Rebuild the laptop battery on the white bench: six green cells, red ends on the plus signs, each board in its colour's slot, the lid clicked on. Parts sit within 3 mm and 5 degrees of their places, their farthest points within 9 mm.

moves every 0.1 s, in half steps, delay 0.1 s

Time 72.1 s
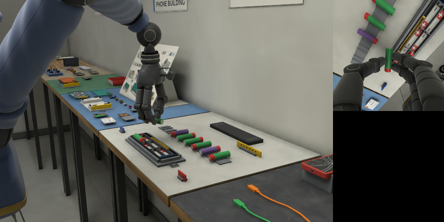C515 R485583534500600501436501423013t500482676i515517677m485517677e458481429

R468514467498562501500e454476475
R477520480500542500500e479496481
R488522489500524500500
hold
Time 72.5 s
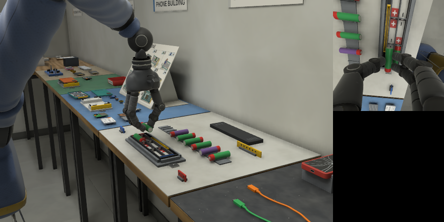C515 R480587528501600500411501454013t500482676i515517677m485517677e450479423

R497500500
hold
hold
R497502500
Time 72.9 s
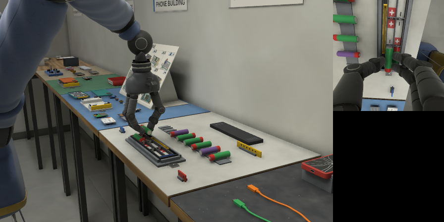C515 R480589527500600500410500455013t500482676i515517677m485517677e451479423

R497508500498500501500
R496510501
R497508503
hold
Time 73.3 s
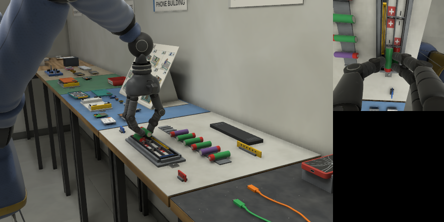C515 R479591527500600499410499455013t500482676i515517677m485517677e452479424

R497500500
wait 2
Rt500506498i500496499m500496499
Rt500502500i500499500m500499500
Rt500499500i500501500m500501500
